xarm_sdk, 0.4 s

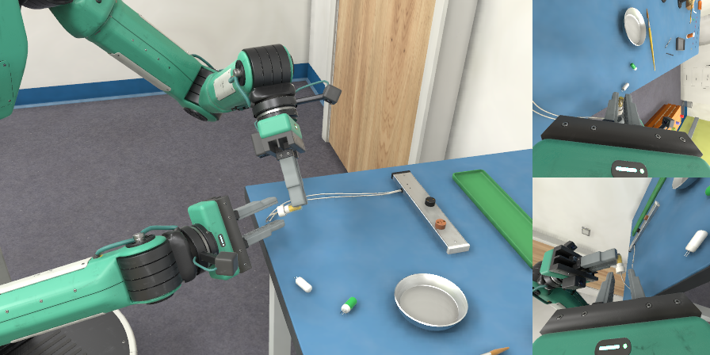R 568 265 71, 19 98 -4, 52 -14 -84, 26. L 592 298 94, 60 -33 -72, 33 -72 61, 11. Camera 1003 -266 610, -53 63 -57, 76 64 0
right.set_servo_cartesian([567.6, 265.0, 70.7, -92.9, -32.5, -9.6])
right.set_gripper_position(198)
left.set_servo_cartesian([592.4, 298.5, 93.7, 140.0, -19.2, 39.8])
left.set_gripper_position(83)

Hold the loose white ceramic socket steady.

right.set_servo_cartesian([569.4, 271.7, 71.0, -92.9, -32.2, -9.6])
left.set_servo_cartesian([592.3, 298.2, 93.8, 140.0, -19.2, 39.8])
left.set_gripper_position(66)
